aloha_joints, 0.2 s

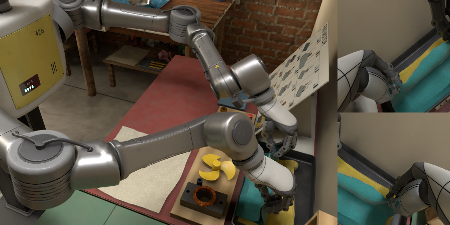R joints 81 36 -78 75 56 -59 65, 842 -84 79, 3 5 -100, 100 3 3, 0, tips 18 49 132, 25 60 135, 6 57 134, -11 54 131. L joints 78 38 -74 78 56 -58 58, 831 91 73, 2 -6 -100, -99 14 -3, 0, tips 19 -51 132, 29 -61 135, 7 -61 135, -11 -55 132. Torso joints 565. Base. Camera 784 -562 677, -30 72 -63, 92 39 1
[1.362, 0.659, -1.294, 1.361, 0.970, -1.011, 1.016, 0.00, 0.019, -0.051, 0.132, 0.029, -0.061, 0.135, 0.007, -0.061, 0.135, -0.011, -0.055, 0.132, 1.416, 0.621, -1.357, 1.304, 0.970, -1.034, 1.138, 0.00, 0.018, 0.049, 0.132, 0.025, 0.060, 0.135, 0.006, 0.057, 0.134, -0.011, 0.054, 0.131, 0.565, 0.000, 0.000, 0.000]

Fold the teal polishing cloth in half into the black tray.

[1.361, 0.636, -1.296, 1.310, 0.975, -0.990, 0.991, 0.00, 0.022, -0.076, 0.117, 0.022, -0.043, 0.127, 0.006, -0.051, 0.131, -0.011, -0.055, 0.132, 1.412, 0.597, -1.360, 1.249, 0.973, -1.011, 1.114, 0.00, 0.021, 0.076, 0.117, 0.021, 0.042, 0.127, 0.006, 0.049, 0.130, -0.011, 0.054, 0.131, 0.565, 0.000, 0.000, 0.000]
